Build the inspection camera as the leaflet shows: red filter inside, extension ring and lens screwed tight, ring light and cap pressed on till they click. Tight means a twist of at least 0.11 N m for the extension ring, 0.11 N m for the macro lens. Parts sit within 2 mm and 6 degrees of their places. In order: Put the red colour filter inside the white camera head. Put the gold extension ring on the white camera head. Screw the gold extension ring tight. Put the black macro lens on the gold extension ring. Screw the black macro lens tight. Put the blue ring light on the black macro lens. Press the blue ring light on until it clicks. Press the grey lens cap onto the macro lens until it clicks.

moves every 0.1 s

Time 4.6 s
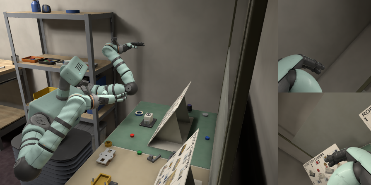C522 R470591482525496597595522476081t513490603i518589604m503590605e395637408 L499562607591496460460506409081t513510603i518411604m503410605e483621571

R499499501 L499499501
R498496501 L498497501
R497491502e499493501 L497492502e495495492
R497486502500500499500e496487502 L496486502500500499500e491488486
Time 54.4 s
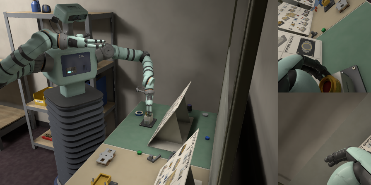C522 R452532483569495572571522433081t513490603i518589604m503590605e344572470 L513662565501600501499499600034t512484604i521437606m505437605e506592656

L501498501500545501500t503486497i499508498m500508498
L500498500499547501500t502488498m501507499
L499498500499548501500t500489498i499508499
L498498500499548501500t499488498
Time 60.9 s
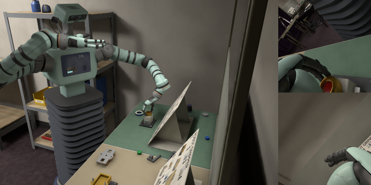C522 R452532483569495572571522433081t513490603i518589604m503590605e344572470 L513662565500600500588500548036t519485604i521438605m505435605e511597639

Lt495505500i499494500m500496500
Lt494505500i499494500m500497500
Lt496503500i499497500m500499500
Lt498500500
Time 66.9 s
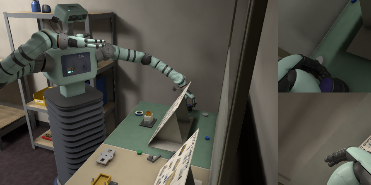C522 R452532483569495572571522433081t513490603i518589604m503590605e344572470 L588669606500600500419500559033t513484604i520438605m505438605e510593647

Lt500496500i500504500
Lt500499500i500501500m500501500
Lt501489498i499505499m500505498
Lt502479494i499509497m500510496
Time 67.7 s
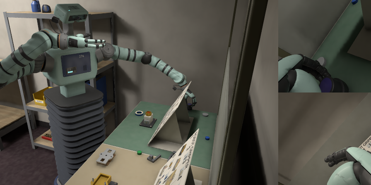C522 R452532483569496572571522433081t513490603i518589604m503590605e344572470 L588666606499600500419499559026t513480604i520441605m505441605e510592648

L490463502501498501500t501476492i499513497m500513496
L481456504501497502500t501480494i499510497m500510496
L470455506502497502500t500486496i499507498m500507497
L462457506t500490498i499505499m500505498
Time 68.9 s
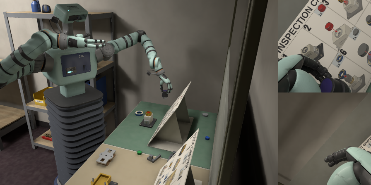C522 R452532483569495572571522433081t513490603i518589604m503590605e344572470 L539636591499600502420498560028t513482605i521441605m505441605e499555666

L459505460499504500500
L460507460499504500500e518526480
L464507464499503500500
L468506468499502500500t501490498m500506498
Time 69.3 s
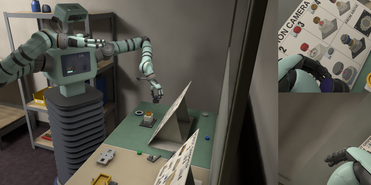C522 R452532483569495572571522433081t513490603i518589604m503590605e344572470 L523640574499600501423499563028t513482604i521441605m505440605e506565659

L474505475499502499500t501489498i499505499
L481502482499502499500
L489500491499501500500
L495499498
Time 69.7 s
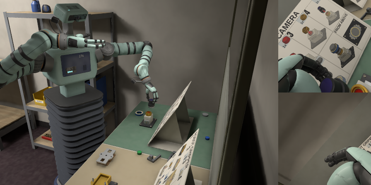C522 R452532483569495572571522433081t513490603i518589604m503590605e344572470 L517641567500600500424500565028t513481604i521441605m505441605e510573653

hold
hold
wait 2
L500499501
L500500501
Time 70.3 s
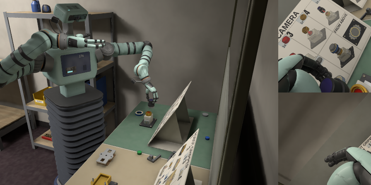C522 R452532483569495572571522433081t513490603i518589604m503590605e344572470 L517641567500600500424500565028t513481604i521441605m505441605e510573653

hold
hold
hold
L495501498t502490498
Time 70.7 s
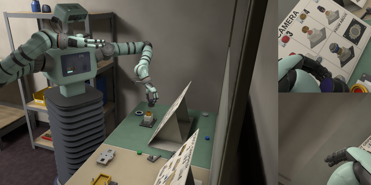C522 R452532483569495572571522433081t513490603i518589604m503590605e344572470 L517642567500600500424500565028t513481604i521441605m505441605e510573653

L492505496
L491507496
L492507496
L493508497
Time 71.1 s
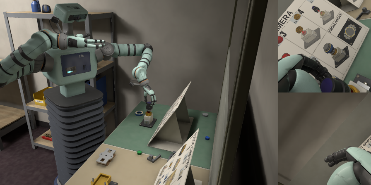C522 R452532483569495572571522433081t513490603i518589604m503590605e344572470 L514646565500600500424500565028t514482605i521441605m505441605e511577651

L495508499
L497505500t500489498
L499502501
L499501500
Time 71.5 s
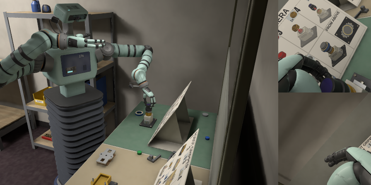C522 R452532483569495572571522433081t513490603i518589604m503590605e344572470 L513649565500600500424500565028t514482605i521441605m505441605e511580650

L499501500
L499501501
L499500501
hold
Lt500491498i499504499m500505499
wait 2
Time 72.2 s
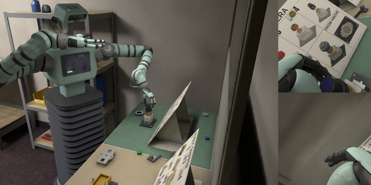C522 R452532483569495572571522433081t513490603i518589604m503590605e344572470 L513649565500600500424500565028t514482605i520441605m506441605e511581650

L499500501500508499500t500495499i500502499m500502499
L499500501500518499500t500500501i501500500m500500499
L499500501501532501500t500499500i500501500m500501500
L498500502501544501500t499494499i499502500m500503500
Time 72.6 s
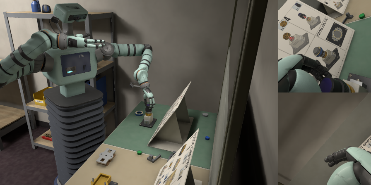C522 R452532483569495572571522433081t513490603i518589604m503590605e344572470 L513650565500600501444499583030t514482605i521440605m505440605e510577652

L499499501499544500500t500487497i498506499m500507499e500476501
L500498501499538501500t500483496i498509498m500510497
L500498501500535501500t501486496i499508498
L500498500500535500500t500488497i499506498m500507497
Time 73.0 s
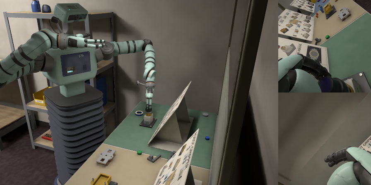C522 R452532483569495572571522433081t513490603i518589604m503590605e344572470 L513650565500600501502499600027t514480605i520441605m506440606e510569651

L500498500499536500500t499491498i499505499m500506498e503514493
L500498500499539501500
L500498500500543501500t499487497i499506499m500507498
L499497500500547500500t499486497i499507499m500508498
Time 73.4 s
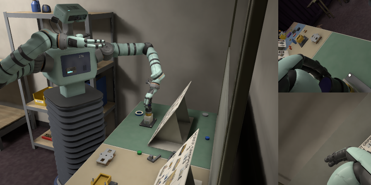C522 R452532483569495572571522433081t513490603i518589604m503590605e344572470 L513650565501600501557499582028t515481604i520441605m506440605e512576647

L499498500500550500500
L499498500500547501500t499492498i500504499m500505498e507513465
L499498499500537501500t500499500i500501500m500501500
L499498499501522500500t500501500i500499500m500499500
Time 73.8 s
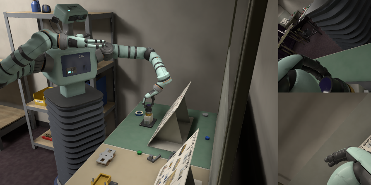C522 R452532483569495572571522433081t513490603i518589604m503590605e344572470 L513650565500600500595501530028t515481605i520441605m506440605e515582634

L499497500501501499500t500501500i500498500m500498500
L498498501500481499500t499502500i500498500m500498500
L498498502500462500500t500502500i500497500m500497500
L499498501500450500500t499506500i500494500m500494500
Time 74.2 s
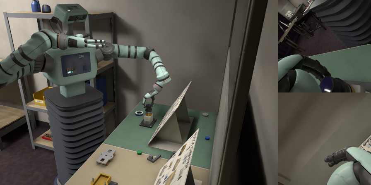C522 R452532483569495572571522433081t513490603i518589604m503590605e344572470 L513650565500600501586499552034t515484605i520438606m506438606e514580639

L499499501500446500500e492480532
L499499501499449499500
L499498500499457499500t499501500
L499498500499464500500
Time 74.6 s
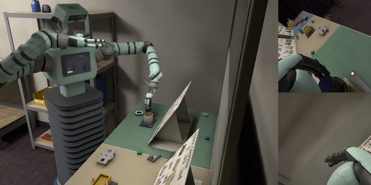C522 R452532483569495572571522433081t513490603i518589604m503590605e344572470 L513650565501600501528498596044t514489605i520433606m506432606e511571650

L498498500499467500500
L497498501499467500500
Re500500500 L498498501499467500500e497513508
L499498500499466500500
